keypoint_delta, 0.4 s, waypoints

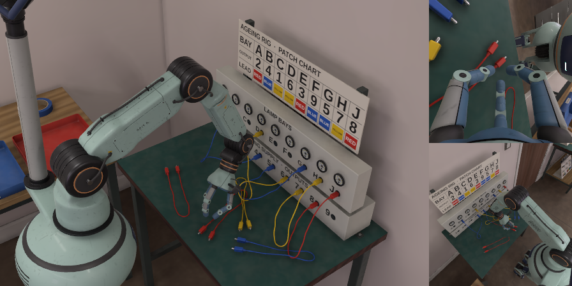R -21 1276 1229, -38 77 -52, -92 -32 20, 25, tips 0 -20 147, 17 10 146, -18 10 146. Base. Camera 2090, 0 63 78, 100 0 0

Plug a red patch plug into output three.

R482542471491499503500502504t500500500i500500500m500500500
